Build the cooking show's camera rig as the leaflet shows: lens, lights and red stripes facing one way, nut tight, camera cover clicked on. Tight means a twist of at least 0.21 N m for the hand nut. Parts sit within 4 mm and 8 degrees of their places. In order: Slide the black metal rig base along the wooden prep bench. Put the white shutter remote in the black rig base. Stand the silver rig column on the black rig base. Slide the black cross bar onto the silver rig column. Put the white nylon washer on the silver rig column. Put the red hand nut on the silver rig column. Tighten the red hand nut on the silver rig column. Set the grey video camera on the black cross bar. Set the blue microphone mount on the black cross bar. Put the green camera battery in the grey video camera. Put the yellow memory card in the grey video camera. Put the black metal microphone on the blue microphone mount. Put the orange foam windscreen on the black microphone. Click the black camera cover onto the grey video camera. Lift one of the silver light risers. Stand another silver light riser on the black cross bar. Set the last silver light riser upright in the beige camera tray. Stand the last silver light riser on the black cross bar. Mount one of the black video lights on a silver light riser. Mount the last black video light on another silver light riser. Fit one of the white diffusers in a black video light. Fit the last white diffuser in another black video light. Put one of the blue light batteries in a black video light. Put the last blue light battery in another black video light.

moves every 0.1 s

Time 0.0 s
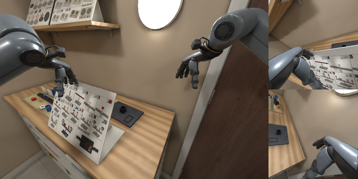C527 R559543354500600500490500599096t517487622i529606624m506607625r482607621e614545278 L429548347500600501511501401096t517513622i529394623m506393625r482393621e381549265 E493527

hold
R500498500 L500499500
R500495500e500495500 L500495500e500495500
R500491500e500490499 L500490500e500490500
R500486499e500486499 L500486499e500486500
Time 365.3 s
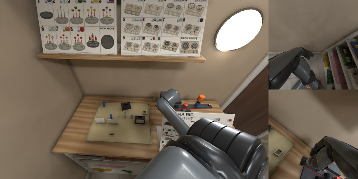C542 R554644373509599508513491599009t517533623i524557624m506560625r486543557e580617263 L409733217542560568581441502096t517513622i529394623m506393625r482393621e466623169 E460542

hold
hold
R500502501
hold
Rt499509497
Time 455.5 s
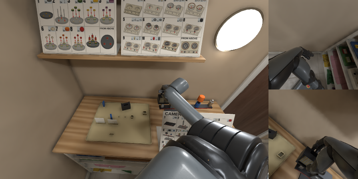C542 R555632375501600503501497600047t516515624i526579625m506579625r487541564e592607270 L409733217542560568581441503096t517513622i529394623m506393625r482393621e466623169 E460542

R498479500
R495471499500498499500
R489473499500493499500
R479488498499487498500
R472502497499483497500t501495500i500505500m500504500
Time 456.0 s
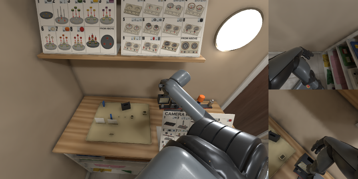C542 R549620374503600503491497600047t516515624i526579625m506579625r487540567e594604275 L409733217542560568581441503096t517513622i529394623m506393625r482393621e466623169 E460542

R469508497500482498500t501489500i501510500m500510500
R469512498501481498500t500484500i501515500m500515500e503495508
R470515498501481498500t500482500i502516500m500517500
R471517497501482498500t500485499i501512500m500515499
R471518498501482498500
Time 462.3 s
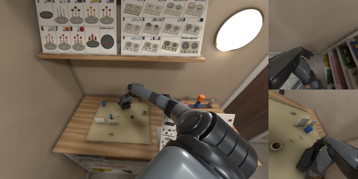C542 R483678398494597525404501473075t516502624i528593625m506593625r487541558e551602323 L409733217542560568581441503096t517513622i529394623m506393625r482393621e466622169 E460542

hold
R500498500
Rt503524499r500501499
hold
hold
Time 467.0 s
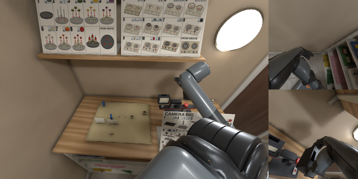C542 R590609367525597492532500595075t517502624i528593625m506593625r486542556e594604272 L409733217542560568581441503096t517513622i529394623m506393625r482393621e466623169 E460542

R554499494500513499500
R554499494500513499500
R553499494500513499500
R553499494500513499500
R554498494500513499500e507492499
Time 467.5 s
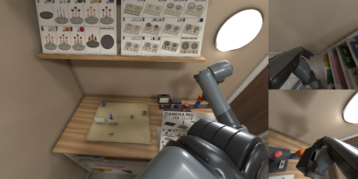C542 R620608363522596486555500584075t517502624i528593625m506593625r486542556e596603269 L409733217542560568581441503096t517513622i529394623m506393625r482393621e466623169 E460542

R554498494500513499500e508491500
R554498493500513499500e507491503
R551499494500513499500e506491506
R542501499501515499500e505492511
R530504504501517499500
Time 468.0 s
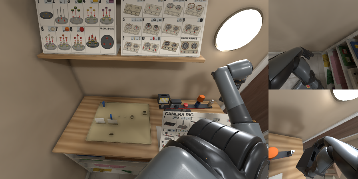C542 R646609360518596480575499566075t517502624i528593625m506593625r486542556e599598272 L409733217542560568581441502096t517513622i529394623m506393625r482393621e465622169 E460542

R514507509500518499500
R501510513500519499500
R494511515500519499500
R494510514500518499500
R495510513500518499500
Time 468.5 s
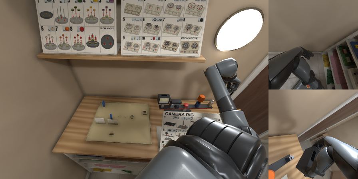C542 R647614366510596475594499535075t517502624i528593625m506593625r486542556e597597285 L409733217542560568581441503096t517513622i529394623m506393625r482393621e466622169 E460542

R495511513500518500500
R495510513500518500500
R495510512500517500500
R496510510500514499500
R497509508500511499500
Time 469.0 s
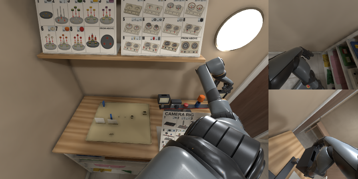C542 R645620373503596473600499505075t517502624i528593625m506593625r486542556e592595299 L409733217542560568581441503096t517513622i529394623m506393625r482393621e466622169 E460542

R498508505500508500500
R499507503500504500500
R499505501500502500500
hold
R500500500
R500500500
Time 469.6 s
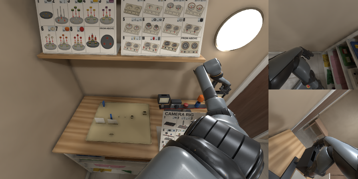C542 R644623374501596473600499498075t517502624i528593625m506593625r486542556e589594303 L409733217542560568581441503096t517513622i529394623m506393625r482393621e466622169 E460542

hold
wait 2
R500501500
R499503500500501499500
R499504501
R499504501
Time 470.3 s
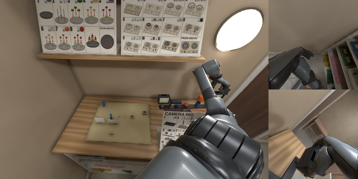C542 R644625374501596473600498497075t517502624i528593625m506593625r486542556e589595304 L409733217542560568581441503096t517513622i529394623m506393625r482393621e466622169 E460542

R500504500
R500504499
R500503499
R500503500
R500504500
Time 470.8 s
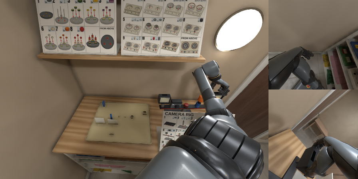C542 R644627375502596473600498497075t517502624i528593625m506593624r486542556e588595304 L409733217542560568581441503096t517513622i529394623m506393625r482393621e466622169 E460542

R500505500
R500505500
R499499500
R499498500
hold
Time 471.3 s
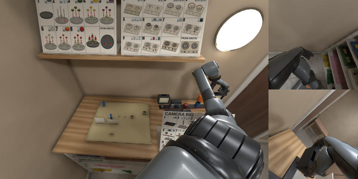C542 R644627374502596473600498497075t517502624i528593625m506594624r486542556e588595304 L409733217542560568581441503096t517513622i529394623m506393625r482393621e466622169 E460542

hold
hold
hold
hold
hold
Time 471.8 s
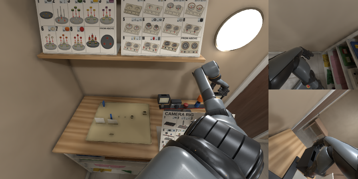C542 R644627374501596473600498497075t517502624i528593625m506594624r486542556e588595304 L409733217542560568581441503096t517513622i529394623m506393625r482393621e466622169 E460542

hold
hold
R500500500
R500502499
R499503499
R499504500
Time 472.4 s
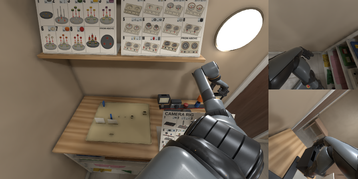C542 R644628374501596473600498497075t517502624i528593625m506594624r486542556e588596303 L409733217542560568581441503096t517513622i529394623m506393625r482393621e466622169 E460542

R500503500
R500503500
R500502500
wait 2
Rt502515500i499491501m500493500
Rt500503500i500498500m500498500
Rt500499500i500501500m500501500
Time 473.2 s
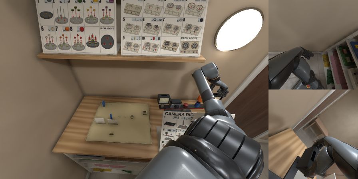C542 R644630374501596473600498497075t517502624i528593625m506594624r486542556e588596303 L409733217542560568581441503096t517513622i529394623m506393625r482393621e466622169 E460542

Rt500499500i500502500m500502500
Rt500499500i500502500m500502500
Rt500498500i500502500m500503500
Rt500493500i501506500m500506500r500499503
Rm500505500r500499505
Ri500503500r500499505
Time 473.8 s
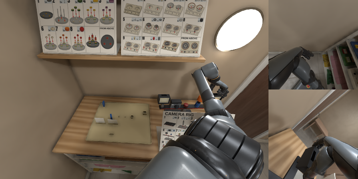C542 R644629374501596473600498497091t517494624i529601624m506600624r487542559e588596303 L409733217542560568581441503096t517513622i529394623m506393625r482393621e466622169 E460542

Rr500499506
R500497499r500499505
R500490498r500499505
R501483495500498500500
R503478487501493500500
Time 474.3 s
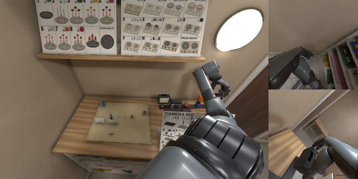C542 R644625373502596473600498499092t517493623i529601625m506601624r487540566e589596302 L409733217542560568581441503096t517513622i529394623m506393625r482393621e466622169 E460542

R505478477502489500500t500504500i500495500m500496500
R507482468503485500500t500510500i499490500m500490500
R507486464503483500500t500512500i499488500m500488500
R503488465503482500500t500511500i499488500m500488500
R494489473503482500500t500511500i499488500m500488500
